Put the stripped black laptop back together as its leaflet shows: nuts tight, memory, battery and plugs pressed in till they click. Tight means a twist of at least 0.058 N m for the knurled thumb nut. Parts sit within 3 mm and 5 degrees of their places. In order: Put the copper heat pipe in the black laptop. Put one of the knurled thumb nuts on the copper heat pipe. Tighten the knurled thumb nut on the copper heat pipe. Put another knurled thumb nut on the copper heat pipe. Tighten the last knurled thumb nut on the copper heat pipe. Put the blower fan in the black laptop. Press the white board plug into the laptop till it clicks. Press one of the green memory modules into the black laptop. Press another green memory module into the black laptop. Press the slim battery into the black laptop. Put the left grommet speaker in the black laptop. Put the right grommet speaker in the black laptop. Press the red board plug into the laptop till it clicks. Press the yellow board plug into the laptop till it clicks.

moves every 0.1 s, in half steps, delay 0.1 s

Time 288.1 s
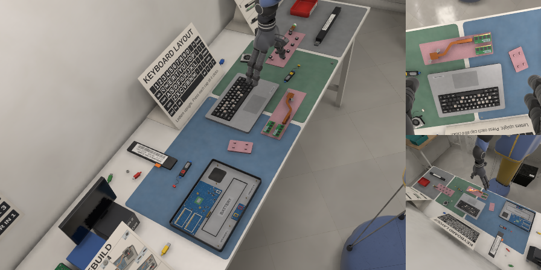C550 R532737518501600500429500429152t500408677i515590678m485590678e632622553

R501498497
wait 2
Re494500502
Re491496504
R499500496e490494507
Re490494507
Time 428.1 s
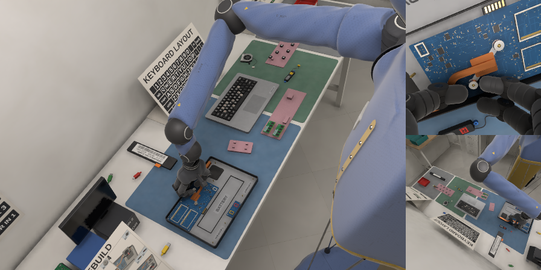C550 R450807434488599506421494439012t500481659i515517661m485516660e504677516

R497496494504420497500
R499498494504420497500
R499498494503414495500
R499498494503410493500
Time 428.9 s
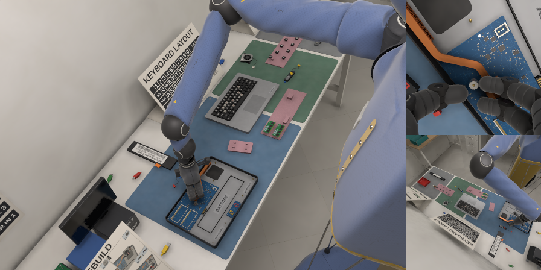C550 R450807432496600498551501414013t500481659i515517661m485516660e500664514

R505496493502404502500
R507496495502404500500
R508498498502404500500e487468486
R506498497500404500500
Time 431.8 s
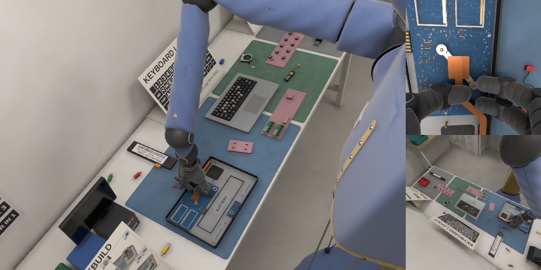C550 R453807434496600508419492558005t500486658i515513661m485513660e484635489

Rt500498500m500495500
Rt500501499i500497498m500500499
Rt500503499i500496498m500500499
R502498498500504500500
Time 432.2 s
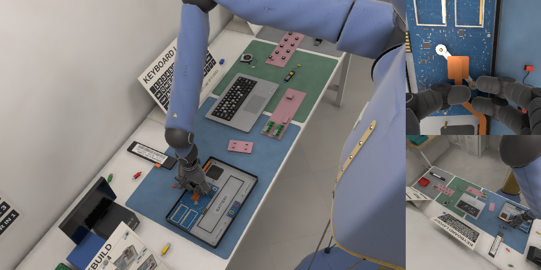C550 R452807435496600508419492558003t500485658i515513661m485509660e484635489

R502498498500522500500e515542536
R501498496500546500500e529582564
R501500496500572500500
R503500495498592498500e517560535
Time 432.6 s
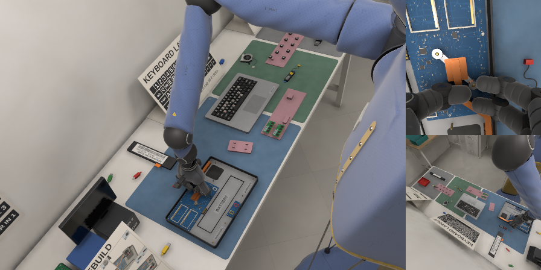C550 R453807434498600509430492571003t500485658i515513661m485509659e487643496

R501500494496602499500
R501500494496604499500
R499498494496592501500
R499498496496574501500
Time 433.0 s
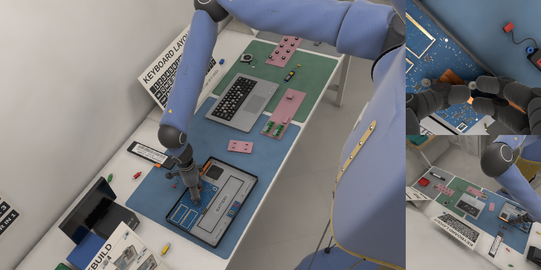C550 R453807433505600505505495600003t500485659i515512660m485509659e493657505

R500500498498546500500i500497499
hold
R500500498500504500500
hold
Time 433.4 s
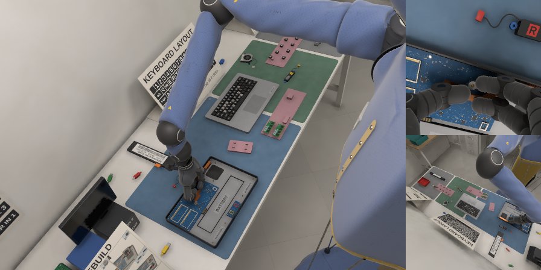C550 R453807432505600502532496595003t500485659i515512660m485509659e495660507

hold
R500498500t500502499i500499500
Rt500499500i500501500
Rt500498500i500502500m500502500
Rt500497500i500504500m500504500
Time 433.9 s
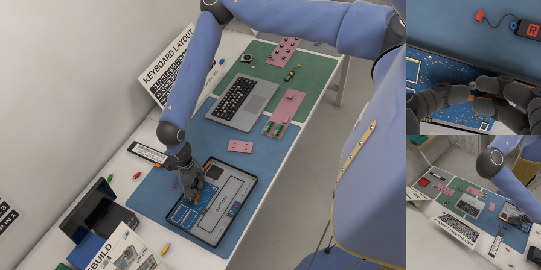C550 R453807433505600502533497594004t500484659i515512660m485509659e495660508

Rt500497500i500504500m500504500
Rt500499500m500505501
Rm500504501
hold
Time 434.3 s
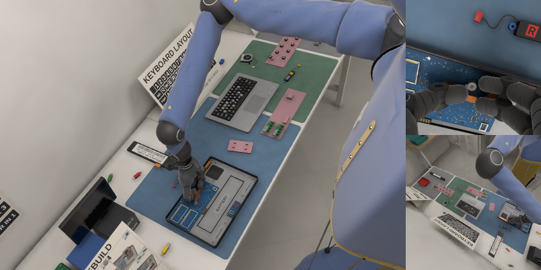C550 R453807433505600502533497594011t500481659i515516660m485514659e495660508

hold
R502496498
R502494498502486500500
R503494495502466500500
R503496495504440499500e481474475
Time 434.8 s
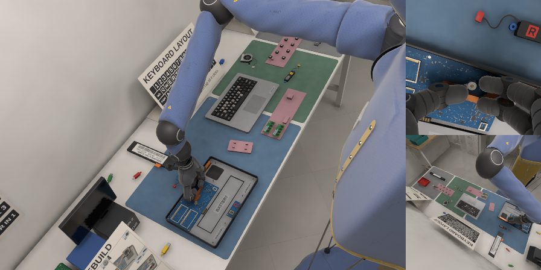C550 R453807433505600503525496597012t500482659i515516660m485516660e494658506

R502498502506418501500
R501498504506406501500
R501498504504402501500e482460473
R501500504502414502500
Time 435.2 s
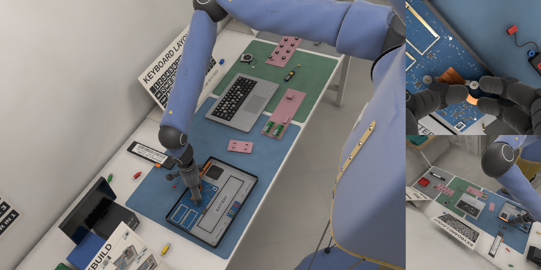C550 R453807433502600508471493596012t500482659i515516660m485516660e490652501

R498498502502436502500m500501500
R498500500502460502500
R500502500
R502502498500498500500
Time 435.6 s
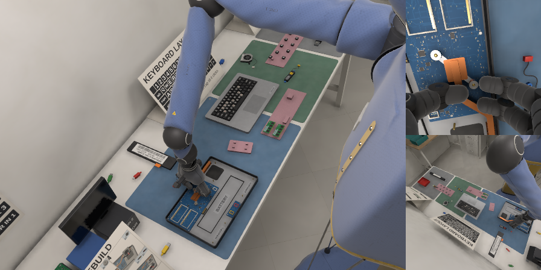C550 R453807434497600509427491568011t500482658i515516660m485516660e488645498

hold
hold
R502502498
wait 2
Rt500504501i500494500m500495500
hold
R502502498t500504501
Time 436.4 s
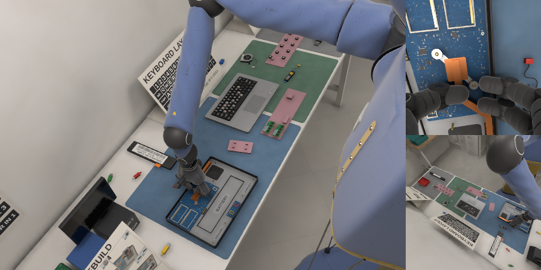C550 R453807434497600509427492568007t500485658i515514661m485514660e488645498

Rt500500501i500499499m500495500
Rt500498501m500495500
Rm500495500
Rt500505498i500493497m500497498
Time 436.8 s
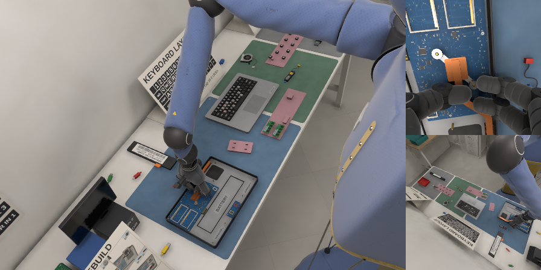C550 R453807434497600509427491568003t500486658i515513661m485509660e488645498

Rt500511494i500488494m500493495
Rt500516490i500484491m500490492
Rm500492494
R502502498500508500500t500517490i500482490m500494497
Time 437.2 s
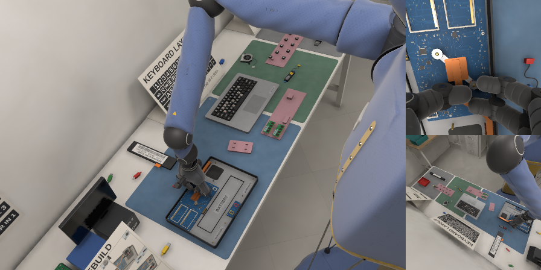C550 R453807434497600509427491568000t500487658i515514661m485502656e488645498

R502502498500522498500
R502502498498538498500i500481490
R501502496498554500500e513544524
R501502496498564498500e520564531
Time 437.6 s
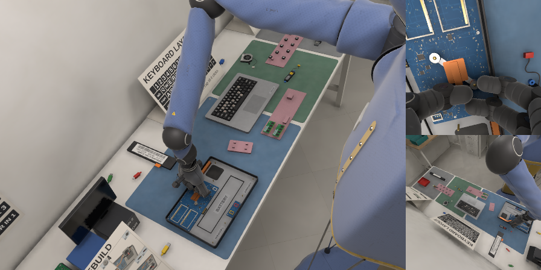C550 R453807434499600509442492581000t500487658i515514661m485500655e489650500

R501504496498566498500
R501504496498566498500
R501504496498566498500
R499504496498566500500
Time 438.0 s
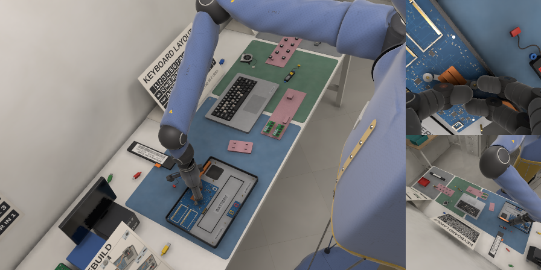C550 R454807433504600506487494599000t500488658i515514661m485500655e493659505

R499504496496566501500
R500502498496566501500
R500502498496566501500
R500504498496568501500
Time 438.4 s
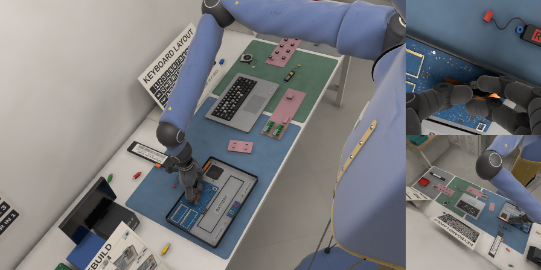C550 R453807432505600503529496596000t500487659i515514661m485500655e496663508

R500504498496568501500
R500502498496566501500
R498502498496566503500
R500504498498560502500e517524515
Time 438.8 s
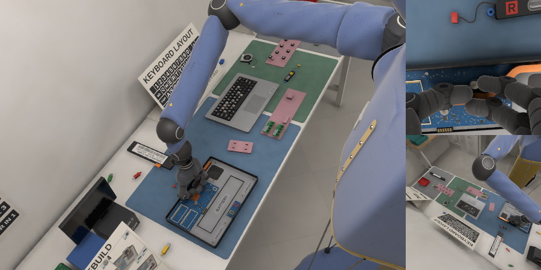C550 R453807431504600498570499571000t500487659i515514661m485500655e500670513

R500502500498548500500
R500502502500532500500
hold
hold
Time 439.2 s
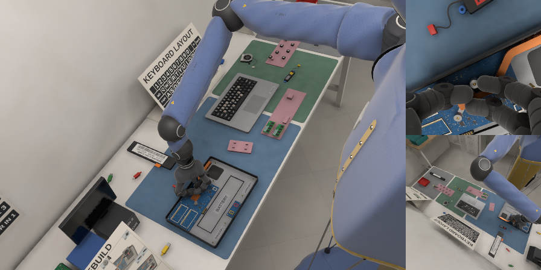C550 R452807430502600496590500543000t500488658i515514662m485500655e503673515

R501502504
hold
Rt500508495i500490495m500498499
Rt500500501i500499500m500499500
Rt500498500i500501500m500502500
Rt500497500i500503500m500503500
Rt500496499i500505500m500504500
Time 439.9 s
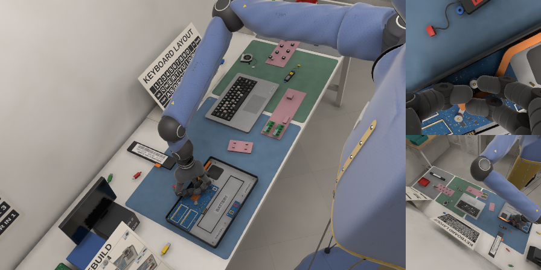C550 R452808431502600497591500542000t500486659i515514661m485501656e503673515

Rt500494500i500508500m500512502
Rt500496500i500508500m500513503
Ri500507500m500511503
Rm500506502
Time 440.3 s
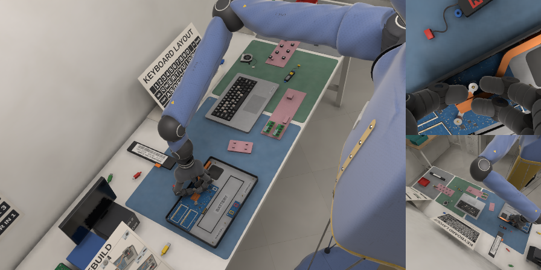C550 R452808431502600497591500542011t500481659i515518660m485510657e503673516

Rm500503502
R502496498m500502501
R502494498
R502490498
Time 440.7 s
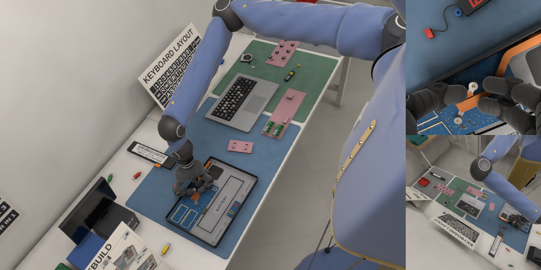C550 R452807431502600496591500542016t500481658i515522660m485517660e503673516

R502486498i500498500
R500486498i500495500
hold
hold
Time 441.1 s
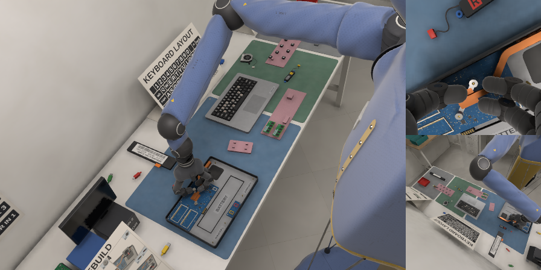C550 R452805431502600496591500542015t500481658i515519660m485517660e503672516

hold
R502498498
R502490498
R501474496502500502500
R501464496505500503500
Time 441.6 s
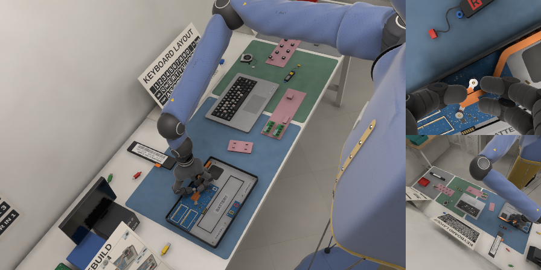C550 R452803431501600497591500542014t500481658i515518660m485517660e503670516

R504464497507500503500
R502474498
R500488498
R502496498
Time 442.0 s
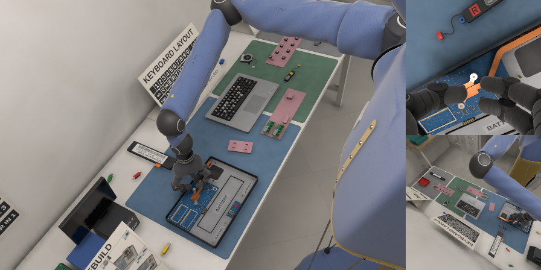C550 R452798431500600500591500541014t500481658i515518660m485517660e502667516

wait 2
Rt500498503i500503503m500503503
Rt500482515i500518514m500518514
Rt500457522i500544521m500545521
Rt500439515i500559515m500560515
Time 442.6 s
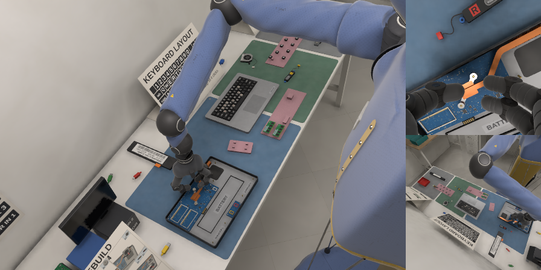C550 R452798431500600500591500542050t500463674i515536674m485536674e502667516

Rt500447503i500553504m500553504
hold
Rt500486497i500515497m500515497
hold
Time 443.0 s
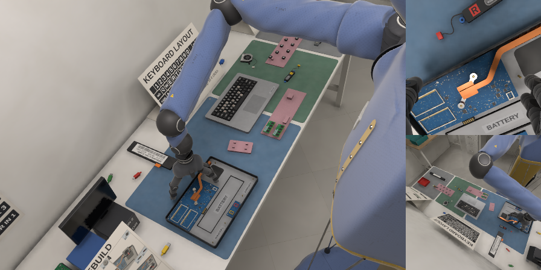C550 R452798431500600500591500542152t500411677i515587679m485587679e502667516

hold
hold
Rt500497497i500498499m500497500
Rt500510504i500482506m500481506
Rt500527509i500478506m500478506
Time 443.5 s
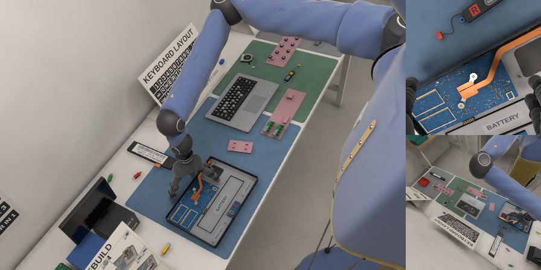C550 R452798431500600500591500542152t500407676i515589678m485589678e502667516

Rt500527508i500478505m500478505
Rt500524506i500478504m500478504
Rt500516502i500478502m500478502
Rt500514501i500478501m500478501
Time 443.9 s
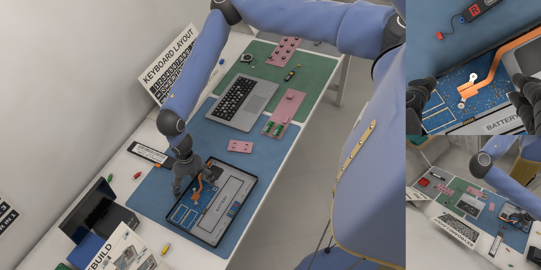C550 R452798431500600500591500542102t500437685i515562685m485561685e502667516

Rt500510500i500479500m500479500
Rt500510499i500484498m500483498
Rt500511499i500488498m500488498
Rt500512498i500491498m500492498
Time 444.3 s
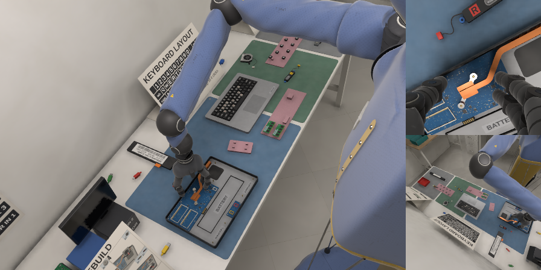C550 R452798431500600500591500542063t500451685i515537685m485537685e502667516

Rt500512497i500492497m500493497
R502494498t500525492i500482494m500483494
R502480498t500514493i500493495m500493495
R503466504502502500500t500499495i500506497m500506497
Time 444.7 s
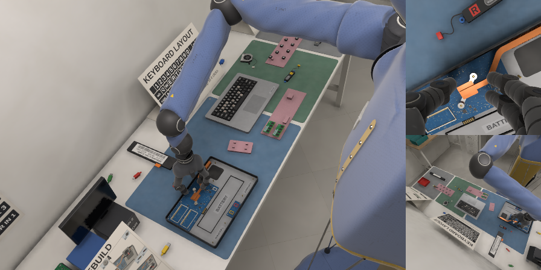C550 R452797431500600500591500542028t500472680i515523680m485523680e502666516

R514464530500512500500t500488498i500514499m500514499
R528470560500522500500
R540482590500530500500e568488568
R545492607500536500500e584490577
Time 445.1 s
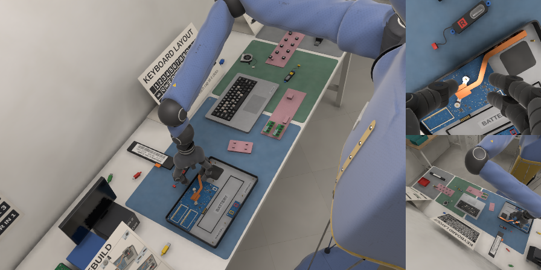C550 R455791438500600500594500533045t500465677i515533678m485533678e508663523

R548498613500538500500e595494579
R548498611500538498500
R550498609500540498500
R550498611500540500500
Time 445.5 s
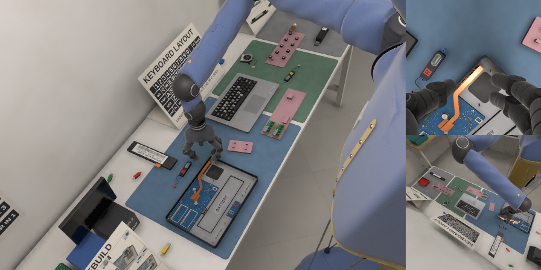C550 R465790463500600500600500505049t500464677i515535678m485535678e528661540

R550496612502538500500e603492557
R550496612502538500500e599494548
R548496611500538500500e600498542
R548498613500538500500e601498537
